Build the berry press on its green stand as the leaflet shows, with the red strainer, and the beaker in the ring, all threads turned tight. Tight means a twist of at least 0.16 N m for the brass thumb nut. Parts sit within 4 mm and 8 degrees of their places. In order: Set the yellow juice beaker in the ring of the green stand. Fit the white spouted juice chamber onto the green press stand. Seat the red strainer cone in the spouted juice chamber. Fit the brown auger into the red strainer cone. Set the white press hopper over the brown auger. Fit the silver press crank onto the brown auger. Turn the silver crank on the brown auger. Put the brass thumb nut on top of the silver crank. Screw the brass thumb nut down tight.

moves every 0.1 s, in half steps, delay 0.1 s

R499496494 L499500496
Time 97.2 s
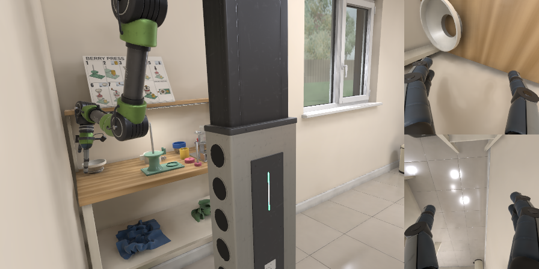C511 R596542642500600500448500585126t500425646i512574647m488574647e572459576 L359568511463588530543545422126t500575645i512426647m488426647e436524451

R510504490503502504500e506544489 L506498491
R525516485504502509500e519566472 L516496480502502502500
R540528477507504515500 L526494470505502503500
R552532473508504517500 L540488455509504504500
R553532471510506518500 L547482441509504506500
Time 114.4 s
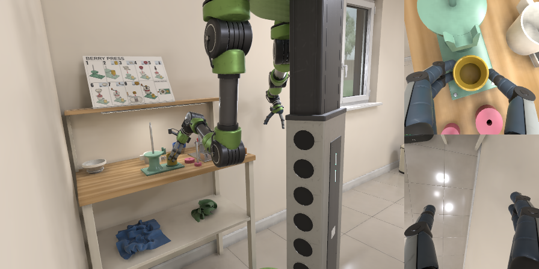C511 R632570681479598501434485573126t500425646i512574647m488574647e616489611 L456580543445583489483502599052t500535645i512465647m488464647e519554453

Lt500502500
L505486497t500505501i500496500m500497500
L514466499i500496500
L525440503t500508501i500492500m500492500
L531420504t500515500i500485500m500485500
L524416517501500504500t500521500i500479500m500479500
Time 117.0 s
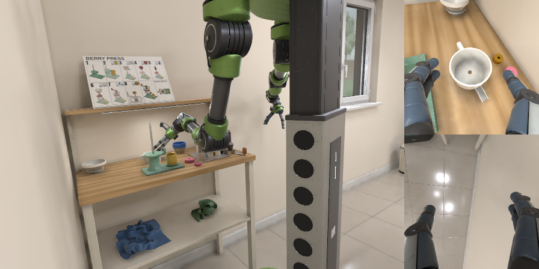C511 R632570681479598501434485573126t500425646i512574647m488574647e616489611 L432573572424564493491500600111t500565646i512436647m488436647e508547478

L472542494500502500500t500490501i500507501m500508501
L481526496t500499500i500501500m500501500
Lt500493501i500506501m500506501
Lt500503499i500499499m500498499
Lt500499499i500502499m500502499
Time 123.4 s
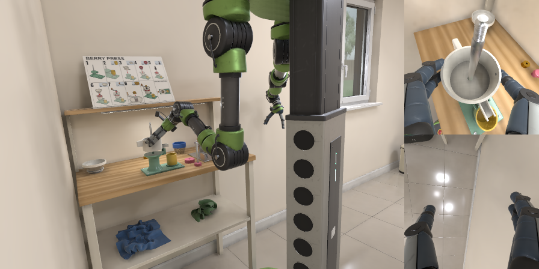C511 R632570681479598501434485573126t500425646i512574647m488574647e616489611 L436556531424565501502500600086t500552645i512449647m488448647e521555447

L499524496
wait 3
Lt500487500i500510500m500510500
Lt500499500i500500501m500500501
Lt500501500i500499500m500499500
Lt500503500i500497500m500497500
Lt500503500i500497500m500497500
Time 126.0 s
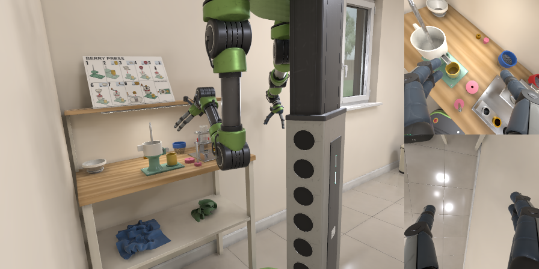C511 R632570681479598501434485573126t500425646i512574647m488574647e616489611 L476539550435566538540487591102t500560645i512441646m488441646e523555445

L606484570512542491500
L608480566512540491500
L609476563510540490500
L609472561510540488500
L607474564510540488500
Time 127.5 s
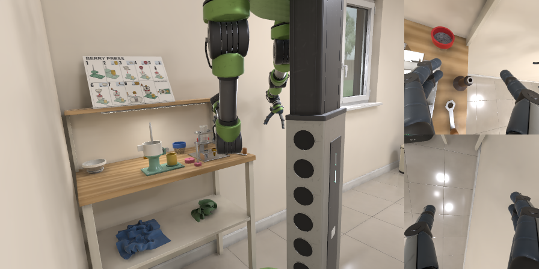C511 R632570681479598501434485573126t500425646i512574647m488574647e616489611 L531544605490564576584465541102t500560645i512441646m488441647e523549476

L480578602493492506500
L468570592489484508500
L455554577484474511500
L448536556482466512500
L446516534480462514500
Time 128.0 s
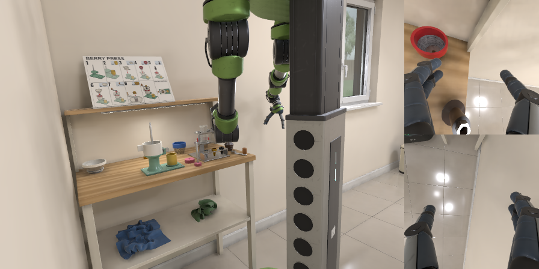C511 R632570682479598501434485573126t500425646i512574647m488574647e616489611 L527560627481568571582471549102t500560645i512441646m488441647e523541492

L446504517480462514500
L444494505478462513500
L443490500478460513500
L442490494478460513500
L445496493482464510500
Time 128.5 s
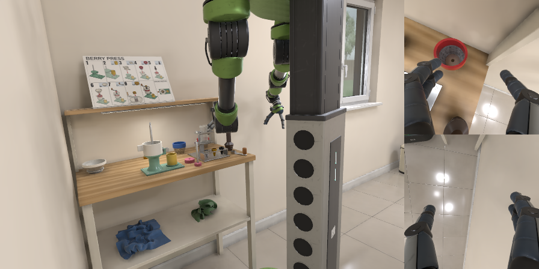C511 R632570682479598501434485573126t500425646i512574647m488574647e616489611 L514562631458575551567488573102t500560645i512441646m488441647e524533504

L452504494485472507500
L464508495489480506500
L481506496495490503500
hold
hold
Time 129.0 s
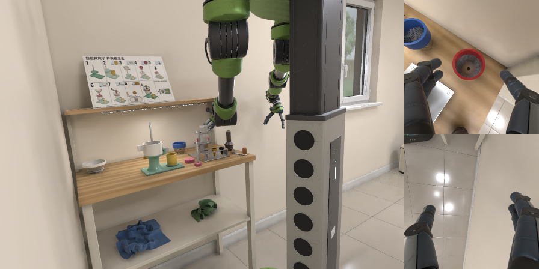C511 R632570682479598501434485573126t500425646i512574647m488574647e616489611 L505562631445577533552500586102t500560645i512441646m488441647e525527510

hold
L489520498
L478540503
L471556506
L471556508t500496500i500504500m500503500
L475552507t500495501i500504501m500502500
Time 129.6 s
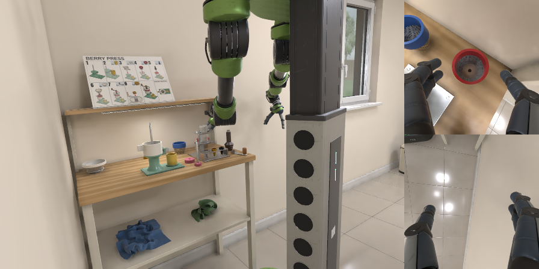C511 R632570682479598501434485573126t500425646i512574647m488574647e616489611 L502568631445577533551500586102t500560645i512441646m488441647e523526511

L479544506t500497500i500503500m500502500
L486528503t500495500i500504500m500503500
Lt500491501i500507501m500507501
Lt500501500i500499500m500501500
Lt500498500i500503500m500502500
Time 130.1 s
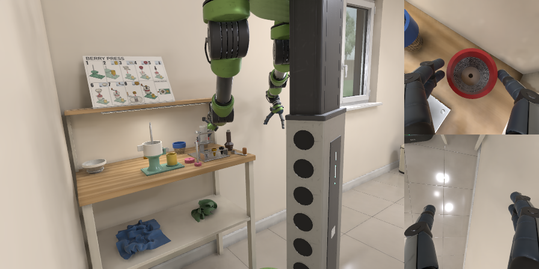C511 R632570682479598501434485573126t500425646i512574647m488574647e616489611 L498577633445577533551500586092t500554646i512446647m488444647e522524513

Lt500497499i500503499m500503499
Lt500497499
Lt500496500i500505500m500504500
Lt500495500i500505500m500505500
Li500505500m500505500
Lt500499500i500501500m500501500
Lt500491500i500507500m500506500
Lt500481499i500514500m500513500
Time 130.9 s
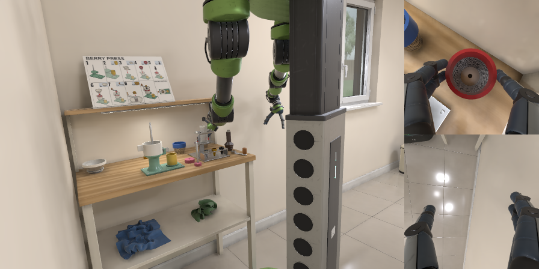C511 R632570682479598501434485573126t500425646i512574647m488574647e616489611 L498577633445577533551500586079t500548645i512452646m488452647e522524513

Lt500474497i500520499m500519499
Lm500519499
Lt500475496i500521498m500521498
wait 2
L515480495500506502500
L533462491500514502500
L560452484503528504500
L578450474503536504500
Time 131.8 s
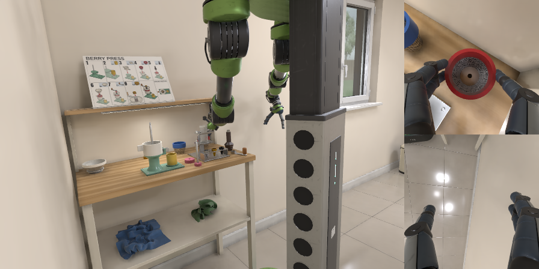C511 R632570682479598501434485573126t500425646i512574647m488574647e616489611 L500575633446576535554500584076t500546645i512453646m488452647e522525512

L590448459505542503500
L589440447503542504500
L577434429502538502500
L562424416502532500500
L542420406500524498500
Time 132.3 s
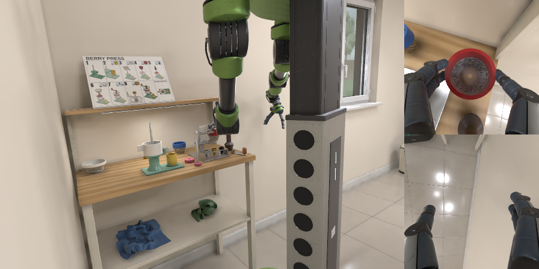C511 R632570681479598501434485573126t500425646i512574647m488574647e616489611 L518563625456574551576500565076t500546645i512453646m488452647e526536499

L524416399500516498500
L509416396498508498500
L499416396
L488418394497498496500
L480420394497494496500
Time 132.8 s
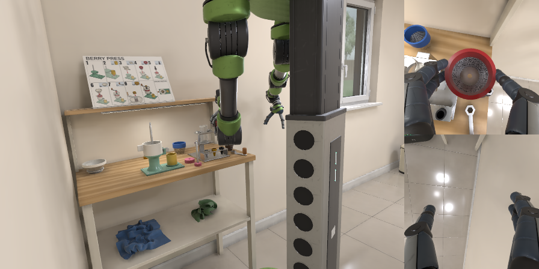C511 R632570681479598501434485573126t500425646i512574647m488574647e616489611 L524547606464574556583499556076t500546645i512453646m488452647e525544486

L468422394495490497500
L458426396495488497500
L443434402496482499500
L428446407496476499500
L408462419496470499500
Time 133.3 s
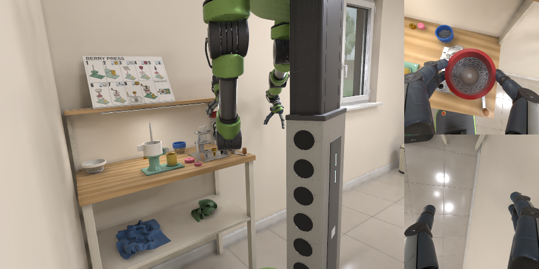C511 R632570681479598501434485573126t500425646i512574647m488574647e616489611 L517529582462576553580498560076t500546645i512453646m488452647e524547480

L394478430496464501500
L382492443498460500500
L377500450498456502500
L378498452498456502500
L381490449498456502500
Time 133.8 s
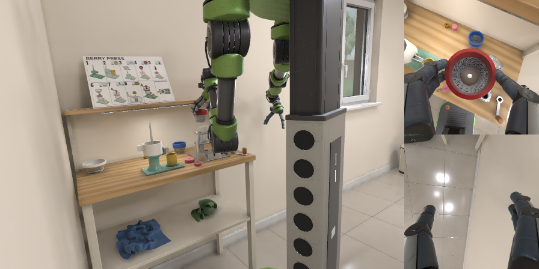C511 R632570681479598501434485573126t500425646i512574647m488574647e616489611 L495525567451577540562499578076t500546645i512453646m488452647e519548477

L386478442498456502500
L391470435500456500500
L397462427500456500500
L400460423500456500500
L400458423500456500500
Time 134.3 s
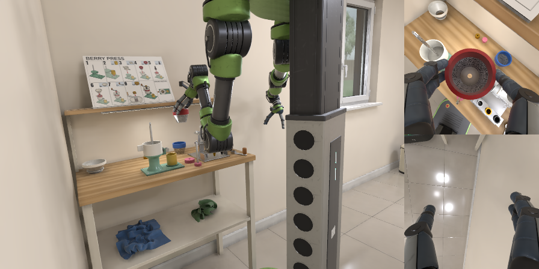C511 R632570681479598501434485573126t500425646i512574647m488574647e616489611 L470521555440577522534500594076t500546645i512453646m488452647e512548478

L400460423500456500500
L399466427500456500500
L402470432500458502500
L414480442500462502500
L429488451500468502500
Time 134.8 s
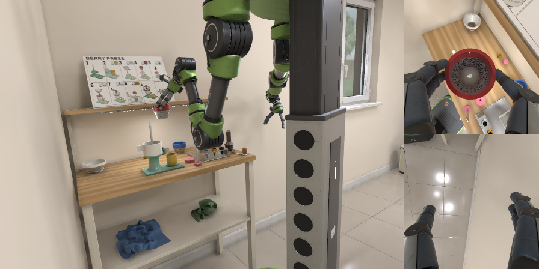C511 R632570681479598501434485573126t500425646i512574647m488574647e616489611 L450514540437578504505500600076t500546645i512453646m488452647e503544481

L448498464500476500500
L462504475500482500500
L476514484
L488522490
L497528495
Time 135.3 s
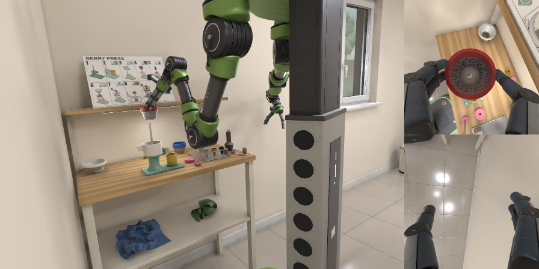C511 R632570681479598501434485573126t500425646i512574647m488574647e616489611 L436513531438578491484499599076t500546645i512453646m488452647e498543481

L501526496
L501518496
hold
hold
hold
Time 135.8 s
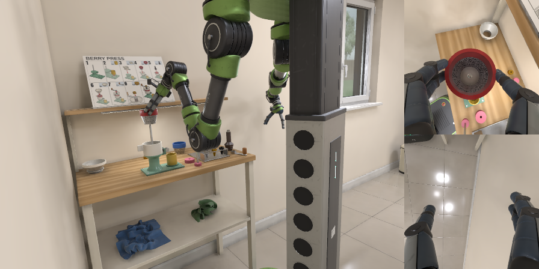C511 R632570681479598501434485573126t500425646i512574647m488574647e616489611 L436518531437577490484500599076t500546645i512453646m488452647e500545478

L502504498
L502508500498500500500
L502514500
L502516498
L499514496
hold
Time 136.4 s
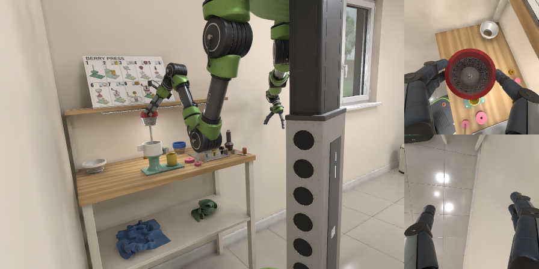C511 R632570681479598501434485573126t500425646i512574647m488574647e616489611 L436520531437577489484501599076t500546645i512453646m488452647e501546476

hold
hold
L502526498
L502556498
L501590496
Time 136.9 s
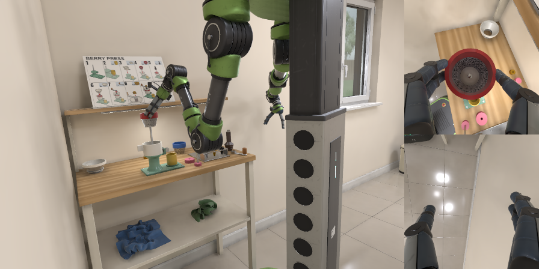C511 R632570681479598501434485573126t500425646i512574647m488574647e616489611 L436522531437577489484501599076t500546645i512453646m488452647e502547475

L501606496
L501614496
L501612496502500502500
L501592496
L501568496
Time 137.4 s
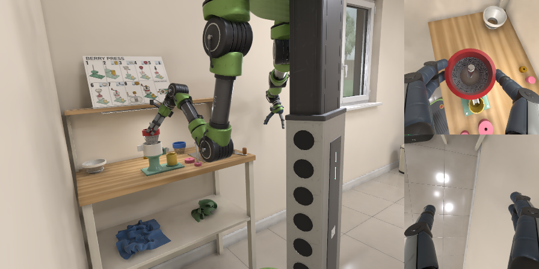C511 R632570681479598501434485573126t500425646i512574647m488574647e616489611 L436544531437577489484501599076t500546645i512453646m488452647e511552461

L502538498
hold
hold
hold
Lt500482498i500516499m500516499
Lt500494500i500505500m500505500
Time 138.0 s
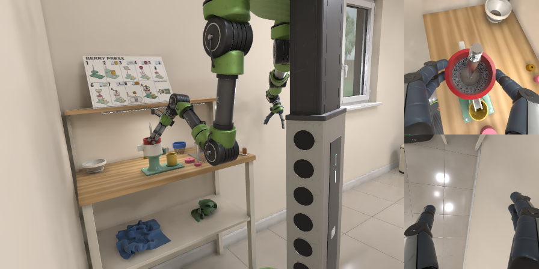C511 R632570681479598501434485573126t500425646i512574647m488574647e616489611 L436552531437577489484500599076t500546645i512453646m488452646e514553457

L499502496t500501500i500499500m500499500
Lt500502500i500498500m500498500
Lt500503500i500497500m500497500
Lt500503500i500496500m500496500
Lt500503500i500497500
Li500499500m500496501
L502496498t500505500i500498500m500495501
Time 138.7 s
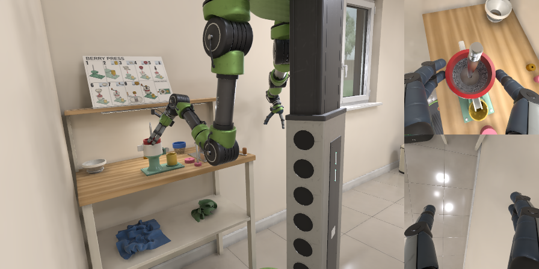C511 R632570681479598501434485573126t500425646i512574647m488574647e616489611 L436553531437577490484500599085t500550645i512448647m488447646e514553457

L512474500t500505500i500497500m500495500
L525448503t500495500i500505500m500505500
L540420506500502500500t500488500i500512500m500511500
L551410510500504500500t500488500i500512500m500512500
L563430520501516504500t500488500i500512500m500512500
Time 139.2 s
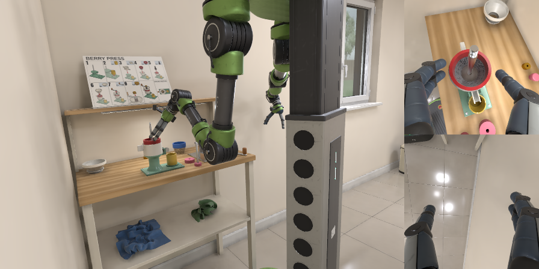C511 R632570681479598501434485573126t500425646i512574647m488574647e616489611 L439546532437577490484500599082t500549645i512451647m488448647e513553459

L570458532502528508500t500488500i500512500m500512500
L572488542502538512500t500495500i500510500m500512500
L569502545503542514500t500495500i500505500m500506500
L567512545505544513500t500497500i500503500m500505500
L567516547504546511500m500501500
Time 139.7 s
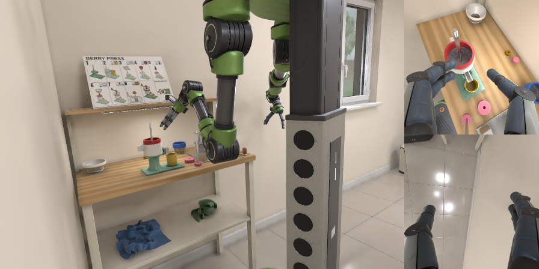C511 R632570681479598501434485573126t500425646i512574647m488574647e616489611 L454537540431573504505498600052t500535645i512467647m488465647e516553459

L569518549504546511500t500494499i500505499m500505499
L571516549507544513500t500498500i500501500m500501500
L575516548507544513500t500501500m500502500
L580516549509544512500
L582516548509544512500
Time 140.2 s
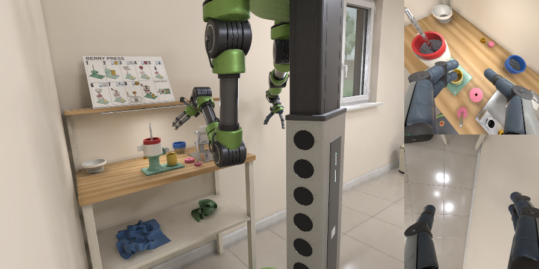C511 R632570681479598501434485573126t500425646i512574647m488574647e616489611 L469540552430565530537497593045t500531645i512469646m488467646e521554451

L582518548509544512500
L583518548511544512500
L585520548511544512500
L589522547513544512500
L591520546513544512500
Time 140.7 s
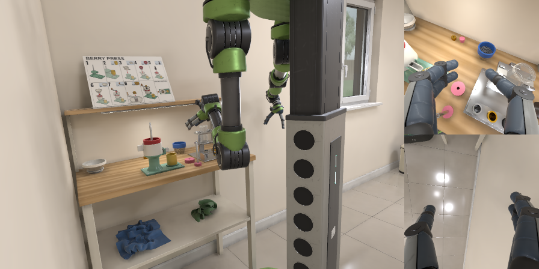C511 R632570681479598501434485573126t500425646i512574647m488574647e616489611 L487544564438556555565497576047t500533645i512469647m488468647e523555444

L597522545513544512500
L602520546515544511500
L605524546517542511500
L610524547517542511500
L614526546518542509500
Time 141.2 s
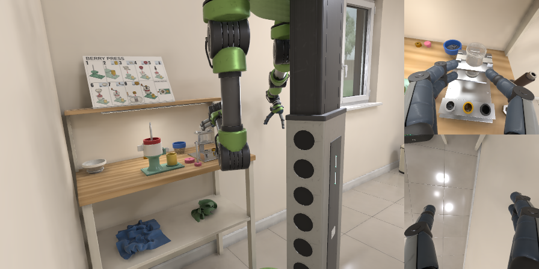C511 R632570681479598501434485573126t500425646i512574647m488574647e616489611 L509549575455544578586498551047t500533645i512469647m488468647e523555442

L616528547518540509500
L613532550520538508500
L605536552520536506500
L578540551515528505500
L549536547511518502500
